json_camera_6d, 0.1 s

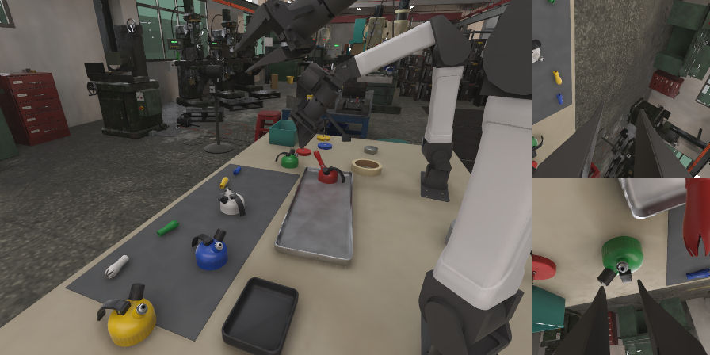R 126 -111 895, -52 63 58, -44 38 -81, 33. L -35 -203 460, -73 33 60, -50 -85 -15, 36. Camera 363, 1 -90 -43
{"right": {"position": [0.126, -0.111, 0.895], "rotation": [0.730, 0.678, -0.079, -0.444, 0.383, -0.810], "gripper": 0.033}, "left": {"position": [-0.035, -0.203, 0.460], "rotation": [-0.463, 0.410, -0.786, -0.502, -0.852, -0.149], "gripper": 0.036}}

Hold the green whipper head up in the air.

{"right": {"position": [0.122, -0.109, 0.898], "rotation": [0.728, 0.681, -0.081, -0.446, 0.381, -0.810], "gripper": 0.033}, "left": {"position": [-0.035, -0.203, 0.460], "rotation": [-0.464, 0.410, -0.785, -0.501, -0.852, -0.148], "gripper": 0.036}}
